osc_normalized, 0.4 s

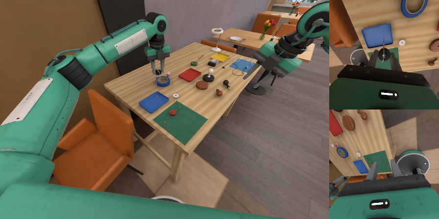R 570 -275 287, 19 20 -96, -68 -68 -28, 39. L 718 113 219, 0 0 -100, 52 -85 0, 36. Camera 135 8 553, 68 8 -73, 12 -99 0

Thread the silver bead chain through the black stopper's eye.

[0.000, 0.000, 0.000, 0.000, 0.000, 0.000, 0.30, 0.000, 0.002, -0.108, -0.012, 0.000, 0.014, 0.40]
